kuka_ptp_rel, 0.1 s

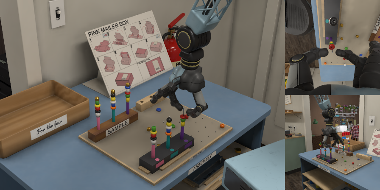R joints -1 27 7 126 -6 24 -5, 587 69 155, 6 2 -100, 95 31 6, 20, tips 0 -24 158, 30 114 165, 0 19 160, -30 114 165. Torso joints 617. Camera -453 796 919, 77 -42 -49, -47 -88 1

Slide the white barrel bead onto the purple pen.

PTP_REL {A1 2.31, A2 1.17, A3 0.07, A4 -0.72, A5 -0.13, A6 -0.36, A7 -2.18}
GRIP(28.6)
SET_thumb({thumb_x 0.0, thumb_y 0.9, thumb_z 0.0})
SET_index({index_x 0.0, index_y 2.4, index_z -1.1})
SET_ring({ring_x 0.0, ring_y 1.0, ring_z -1.4})
